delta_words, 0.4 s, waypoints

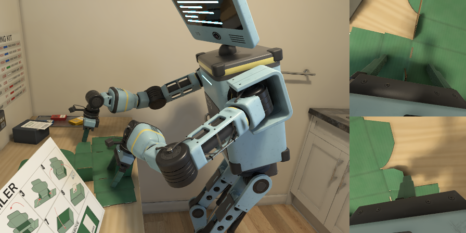R -385 561 1064, -24 97 -6, -32 -2 95, 0. L -196 581 821, -43 89 -16, -35 0 94, 106. Base. Camera 599, 3 36 93, 100 -9 0

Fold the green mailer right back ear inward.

R right 1 up 8 near 11 tipnear 1 open 1 L right 1 down 19 tipleft 1 close 1 B500500500
